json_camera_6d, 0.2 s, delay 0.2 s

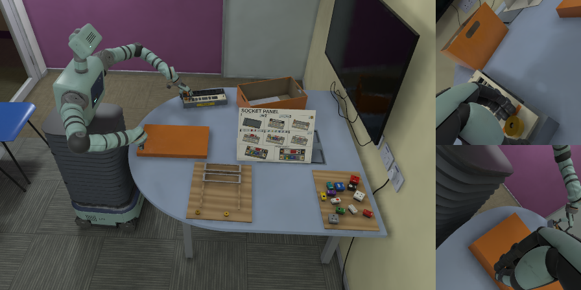R -408 16 1858, -2 73 69, -9 -68 72, 0, tips 13 35 104, 20 41 105, 5 41 105. L -214 -312 2318, -3 73 68, -100 -7 3, 37, tips 13 -14 104, 20 -64 105, 5 -65 106. Base. Camera 1419, 2 -73 -68
{"right": {"position": [-0.408, 0.016, 1.858], "rotation": [-0.996, 0.050, -0.077, -0.090, -0.684, 0.723], "gripper": 0.000, "thumb": [0.013, 0.035, 0.104], "index": [0.020, 0.041, 0.105], "middle": [0.005, 0.041, 0.105]}, "left": {"position": [-0.214, -0.312, 2.318], "rotation": [-0.072, 0.674, -0.735, -0.997, -0.074, 0.031], "gripper": 0.037, "thumb": [0.013, -0.014, 0.104], "index": [0.020, -0.064, 0.105], "middle": [0.005, -0.065, 0.106]}, "base": [0.000, 0.000, 0.000]}

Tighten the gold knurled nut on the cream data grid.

{"right": {"position": [-0.408, 0.016, 1.858], "rotation": [-0.996, 0.050, -0.077, -0.090, -0.685, 0.723], "gripper": 0.000, "thumb": [0.013, 0.038, 0.103], "index": [0.019, 0.039, 0.104], "middle": [0.006, 0.040, 0.104]}, "left": {"position": [-0.211, -0.312, 2.317], "rotation": [0.613, 0.544, -0.573, -0.790, 0.411, -0.455], "gripper": 0.022, "thumb": [0.013, -0.022, 0.104], "index": [0.020, -0.056, 0.106], "middle": [0.005, -0.054, 0.106]}, "base": [0.000, 0.000, 0.000]}
